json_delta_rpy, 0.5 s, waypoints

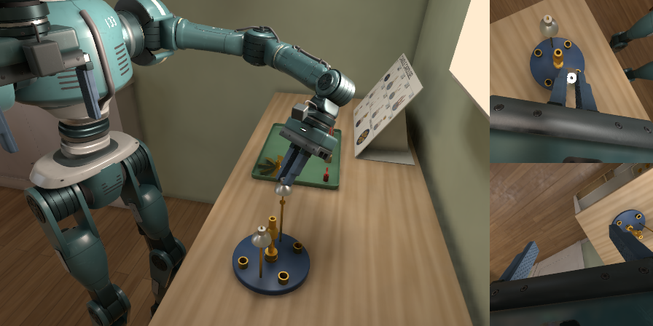R 362 -229 404, 0 0 -100, 0 100 0, 110. L 556 100 199, -21 -53 -82, -93 37 0, 14. Base. Camera 815 -423 598, -48 70 -53, 83 56 -1

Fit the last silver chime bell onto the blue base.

{"right": {"position": {"x": 0.0, "y": -0.2, "z": -0.1}}, "left": {"position": {"x": 0.1, "y": -1.8, "z": -10.6}, "rotation": {"roll": 0.0, "pitch": 0.0, "yaw": -0.1}, "grip": 0.00}, "base": {"forward": 0.0, "left": -0.1, "turn_left": 0.0}}
